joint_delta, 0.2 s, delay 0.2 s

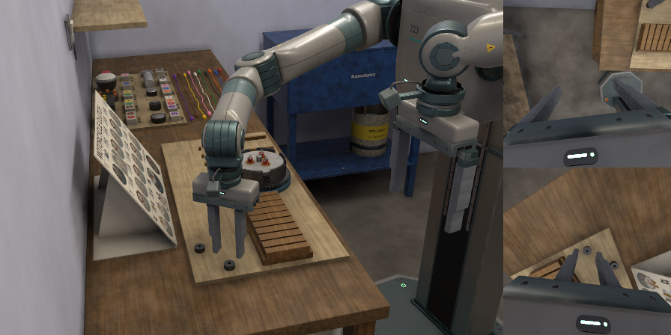R joints 77 -3 -84 56 -104 88 14, 691 91 865, 0 0 -100, 71 -71 0, 43. L joints -26 121 27 124 112 -73 45, 455 392 1080, 0 0 -100, 0 -100 0, 128. Torso joints 717. Base. Camera 1021 976 1552, -36 -81 -46, -91 41 -2

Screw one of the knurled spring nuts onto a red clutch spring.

R485501492496492485498500 B500500500
